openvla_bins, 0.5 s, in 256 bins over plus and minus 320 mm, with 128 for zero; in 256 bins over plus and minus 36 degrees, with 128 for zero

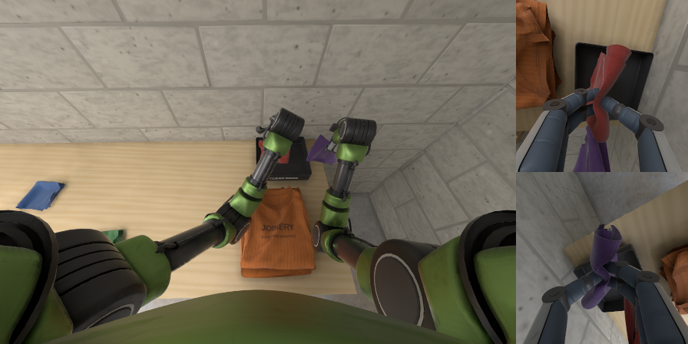R 302 -110 715, 0 29 96, -36 89 -27, 0, tips 0 -5 141, 12 7 144, -12 7 144. L 77 -116 716, -1 36 93, -4 -93 36, 0, tips 0 8 142, 12 -9 145, -12 -9 145. Base. Head 0 58. Camera 771, 0 -53 -85

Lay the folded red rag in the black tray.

139 130 127 128 133 143 0 128 128 128 128 128 128 128 128 128 144 138 136 103 130 131 0 128 128 128 128 128 128 128 128 128 128 128 128 128 128
